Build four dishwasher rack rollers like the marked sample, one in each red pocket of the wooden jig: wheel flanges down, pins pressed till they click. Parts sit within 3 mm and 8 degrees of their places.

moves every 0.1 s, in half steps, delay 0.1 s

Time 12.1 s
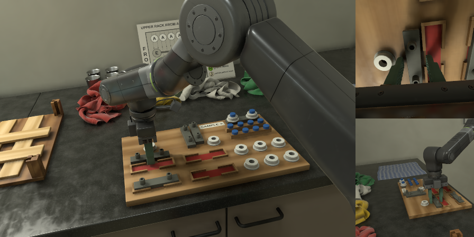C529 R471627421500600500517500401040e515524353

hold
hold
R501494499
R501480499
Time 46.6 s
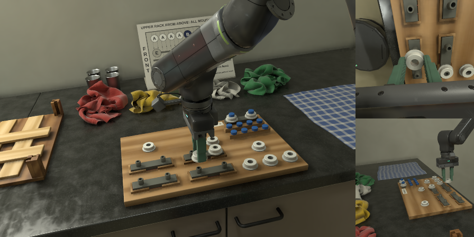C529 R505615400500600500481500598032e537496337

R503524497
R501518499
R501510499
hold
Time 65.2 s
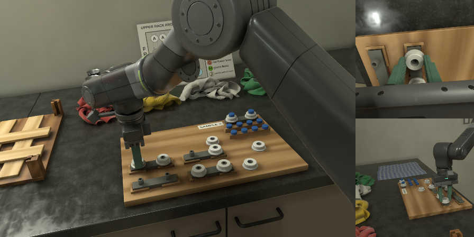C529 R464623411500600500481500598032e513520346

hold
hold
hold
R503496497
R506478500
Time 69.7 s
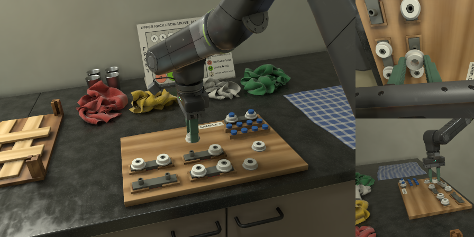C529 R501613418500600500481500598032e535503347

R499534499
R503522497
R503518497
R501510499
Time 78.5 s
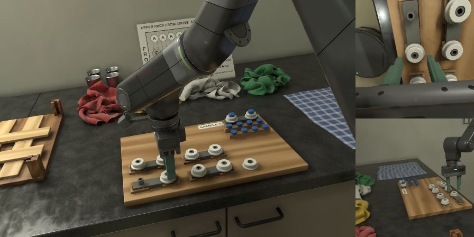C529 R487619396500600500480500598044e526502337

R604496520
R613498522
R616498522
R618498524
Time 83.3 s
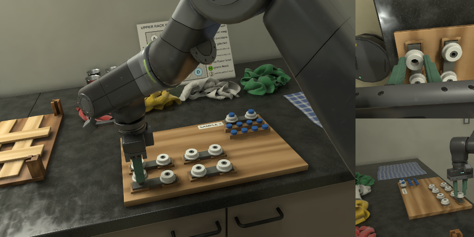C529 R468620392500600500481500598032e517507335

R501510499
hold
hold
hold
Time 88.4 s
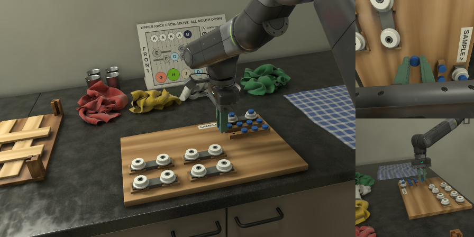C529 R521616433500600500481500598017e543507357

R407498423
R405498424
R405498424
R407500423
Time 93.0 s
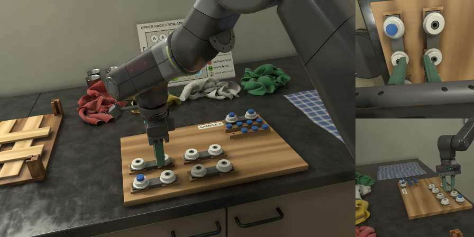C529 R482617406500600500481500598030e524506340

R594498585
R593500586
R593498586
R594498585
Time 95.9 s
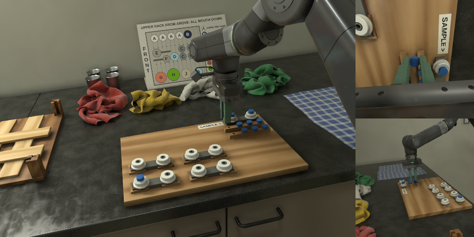C529 R527616447500600500481500598017e546516367

R422498401
R421498399
R422498401
R422498401
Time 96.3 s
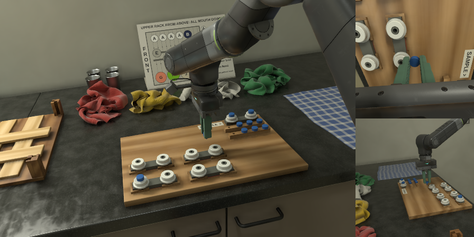C529 R510616426500600500480500598017e538507354

R421498399
R422498401
R427498407
R438498419
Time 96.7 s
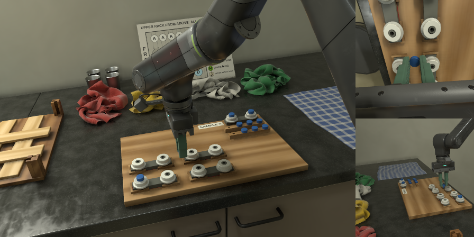C529 R492616405501600500480500598017e531502342

R460500447
R482502476
R496500493
hold
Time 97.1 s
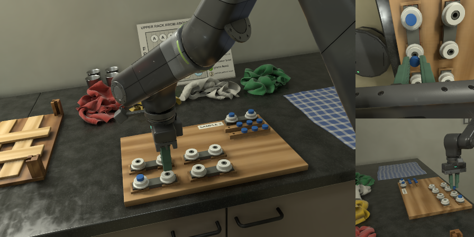C529 R484616396500600500481500598017e527500336

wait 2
R501502499
R501506499
R501510499
R501510499
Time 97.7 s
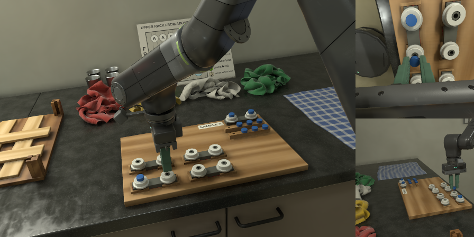C529 R484617396500600500480500598017e526501336

R501510499
R503510497
R503510497
R501510499
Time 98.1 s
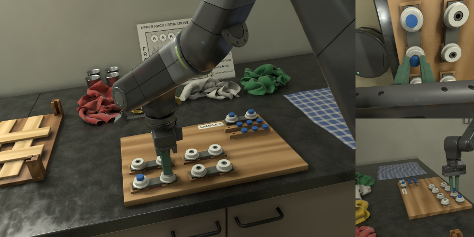C529 R484619396500600500480500598017e525502337

R501514499
R501514499
R501516499
R501516499
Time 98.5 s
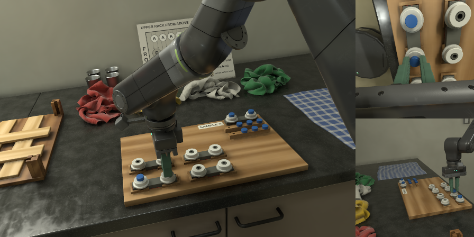C529 R484621396500600500480500598017e525503337

R501508499
R503500497
R503498497
hold
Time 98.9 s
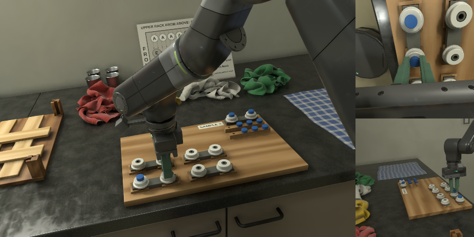C529 R484622396500600500480500598017e524503337

hold
R501498499500500500515
R501498499500500500513
hold
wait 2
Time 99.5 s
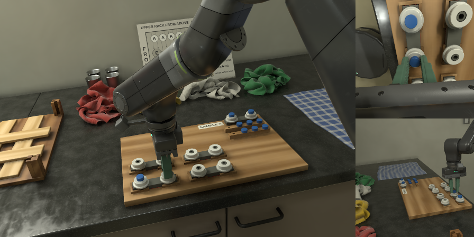C529 R484622396500600500480500598031e525503337

hold
R504492499
R507476502
R520466514
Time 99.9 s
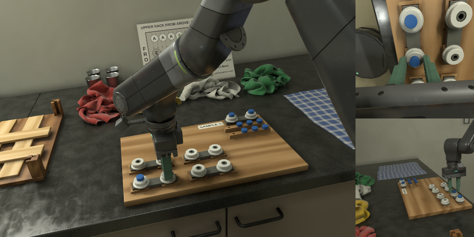C529 R484621396500600500480500598030e525503337

R547476538
R576492561
R592500576
R599500581
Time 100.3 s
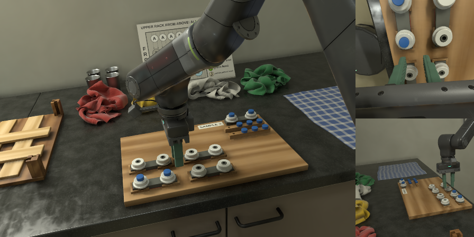C529 R494617403500600500480500598030e531501340

R600498582
R600498582
R600498582
R600498582
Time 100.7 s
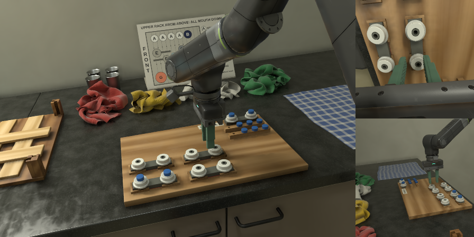C529 R515617421500600500480500598030e540503351

R600498582
R592500576
R573506558
R547510538
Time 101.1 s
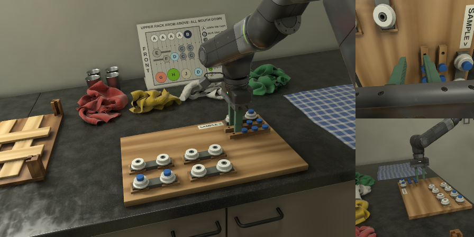C529 R536617439500600499481501598030e550509362

R523506517
hold
hold
hold
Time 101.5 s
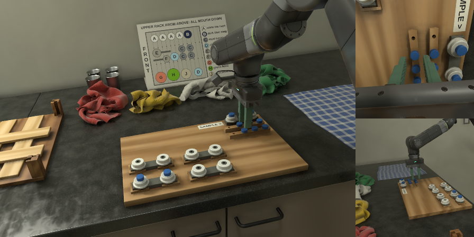C529 R542618444500600500480500598030e553512365

hold
R500514497
R500530497
R501530499
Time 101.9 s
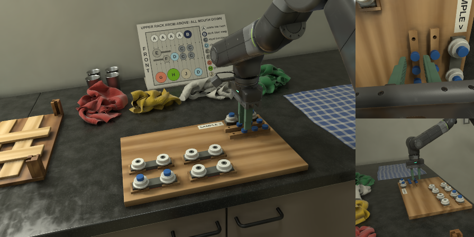C529 R542621444500600500480500598030e552512366

R501518499500500500470
hold
hold
R501498499
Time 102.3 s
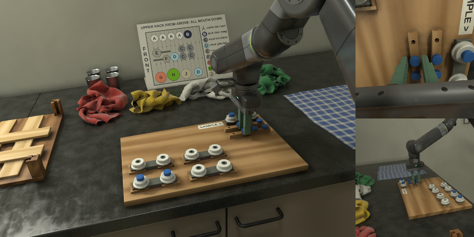C529 R542624444500600500480500598018e552514367

hold
hold
R501494499
R501474499
R497452497
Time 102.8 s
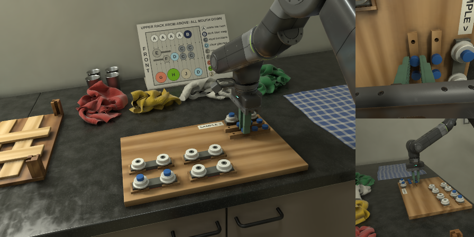C529 R542624444500600500480500598017e552514367

R481454488
R457470479
R427486466
R401494455
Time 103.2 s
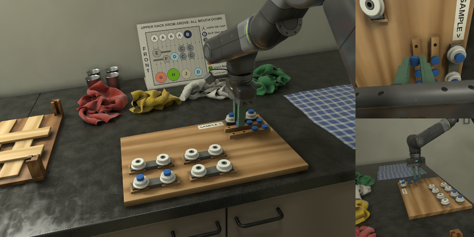C529 R536616441500600500481500598017e551510363

R390498448
R388498447
R390498448
R388498450
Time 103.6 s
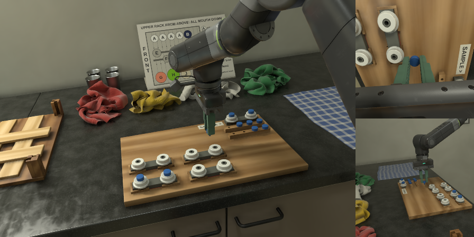C529 R511616431501600500480500598017e539509357

R387498448
R388498447
R390498448
R391498450
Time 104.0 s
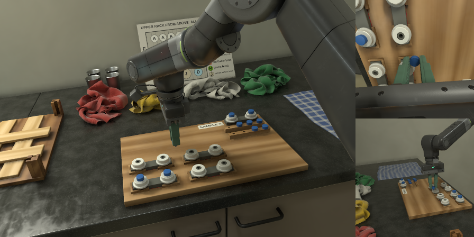C529 R487616420501600500481500598017e527511350

R396498453
R412498458
R443500473
R475502487
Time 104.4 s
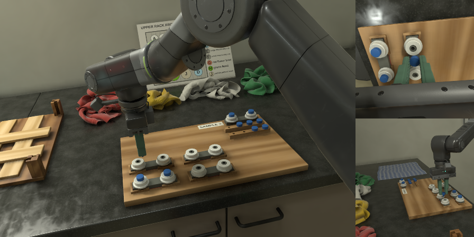C529 R466616411501600500480500598017e517516345

hold
R500498497
hold
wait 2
R503504497
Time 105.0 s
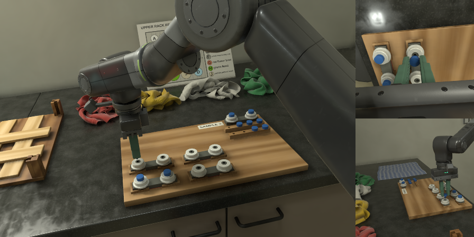C529 R464616411500600500480500598017e515517345

R503508497
R501510499
R501510499
R501510499
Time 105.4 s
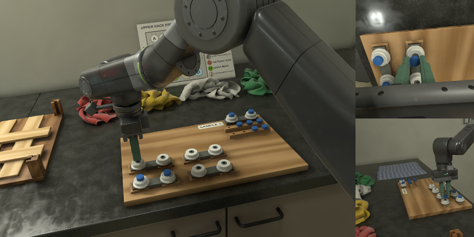C529 R464618411500600500480500598017e514517345

R501508499
R501510499
R501512499
R501514499
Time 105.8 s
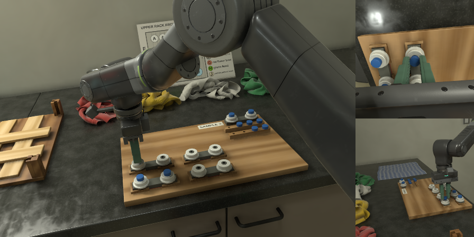C529 R464620411500600500480500598017e514518345

R503516497
R503518497
R501510499
R503500497500500500500
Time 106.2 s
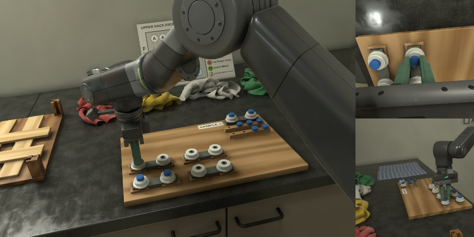C529 R464621411500600500480500598017e513519346

R503498497
hold
hold
R501498499500500500514
R501498499500500500513
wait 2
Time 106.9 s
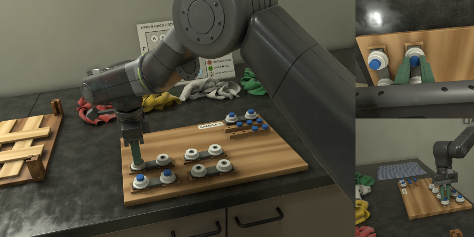C529 R464621411500600500480500598017e514519346

hold
hold
R504490499
R510474502
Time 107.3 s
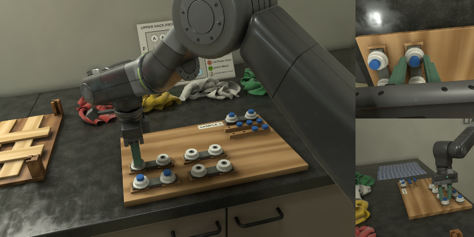C529 R464621411500600500480500598030e514519346

R528468513
R561478532500498500500
R588494547500496500500
R603498558500494500500
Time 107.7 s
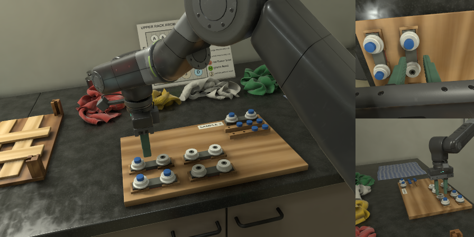C529 R473617416500600500479500598030e518516347

R610498560500494500500
R613498563500494500500
R613498563501494499500
R611498561501494499500
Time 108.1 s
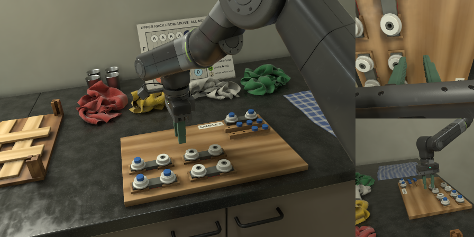C529 R496617429500600500475500597030e529513354

R610496560500496500500
R611498561500496500500
R611498561501494499500
R611498561501494499500
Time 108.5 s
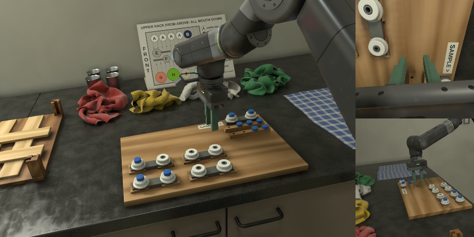C529 R520617443500600500471500596030e540514362

R599500554500496500500
R576504540500496500500
R547506522
R521502508
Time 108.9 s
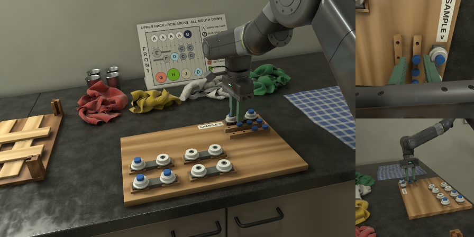C529 R539618453500600500468500595030e550518370

R506498500
hold
hold
R501516499
R501532499
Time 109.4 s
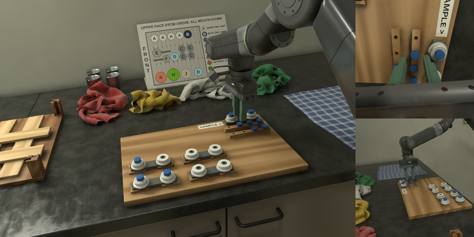C529 R540618454500600500468500595030e551519371

R501534499
R501522499501500501470
R500508497
hold
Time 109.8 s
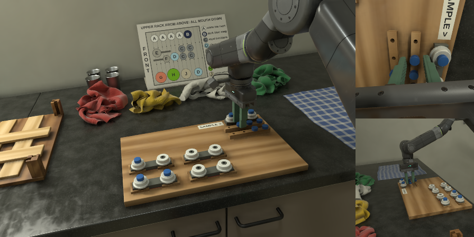C529 R540624454500600500468500595030e551521373

hold
R501498499
hold
R501494499
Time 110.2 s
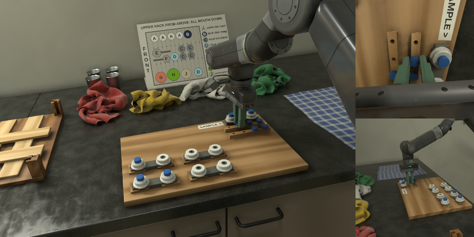C529 R540624454500600500468500595018e551521373

R501472499
R499450496
R484454485
R463472471
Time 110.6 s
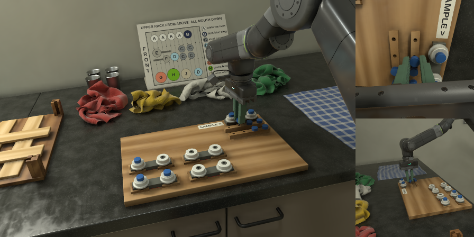C529 R540619454500600500468499595017e551519371

R433486452
R410494435
R399498429
R398498428
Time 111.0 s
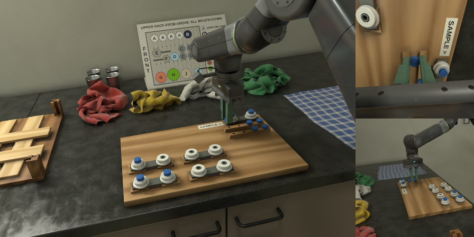C529 R526615445500600501468500595017e545514364

R399498429
R401498428
R401498428
R399498429
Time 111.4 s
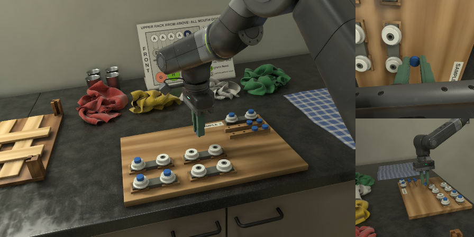C529 R504616430500600500468500595017e534510355

R406498434
R421498442
R451500463
R478502482
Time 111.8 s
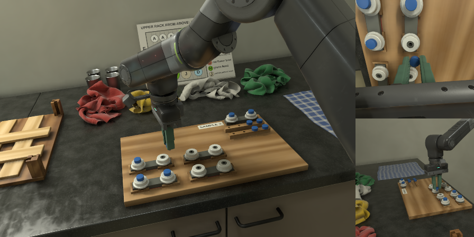C529 R484616416500600501468500595017e525510347

R495500494
R500498497
hold
hold
R501500499
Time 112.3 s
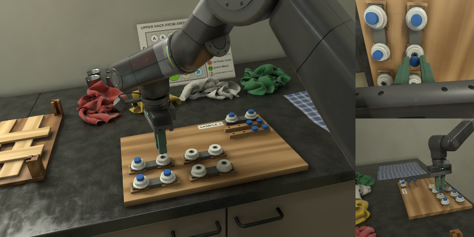C529 R480616414500600500468500595017e523510346

R501504499
R501508499
R503510497
R503510497
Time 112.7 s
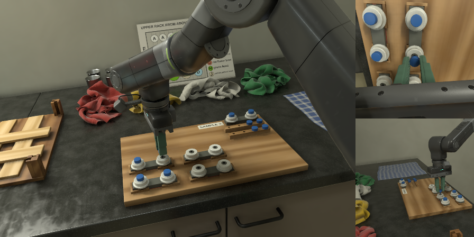C529 R480618414500600500468500595017e523511346

R501510499
R501510499
R501512499
R501514499
